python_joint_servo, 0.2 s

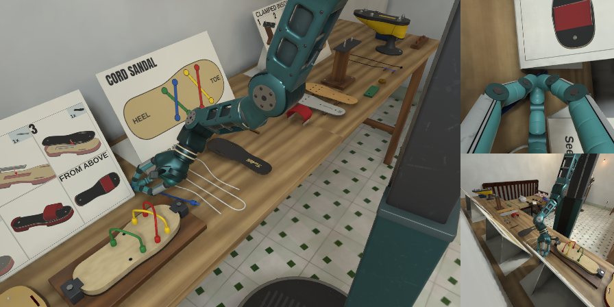R joints 6 11 49 51 -66 -16, 508 102 17, 73 39 -57, 65 -63 41, 0, tips 0 -8 155, 6 3 154, -7 4 155. Torso joints 833. Base. Camera -73 564 669, 42 -67 -62, -85 -52 -1
arm.servo_j([0.104, 0.192, 0.851, 0.895, -1.153, -0.272])
arm.gripper.move(0.000)
arm.move_thumb(0.000, -0.008, 0.155)
arm.move_index(0.006, 0.003, 0.154)
arm.move_middle(-0.007, 0.004, 0.155)
torso.move(0.833)
base.move(0.000, 0.000, 0.000)

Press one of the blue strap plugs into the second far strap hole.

arm.servo_j([0.103, 0.176, 0.897, 0.883, -1.173, -0.244])
arm.gripper.move(0.002)
arm.move_thumb(0.000, 0.006, 0.149)
arm.move_index(-0.009, -0.005, 0.146)
arm.move_middle(0.008, -0.004, 0.146)
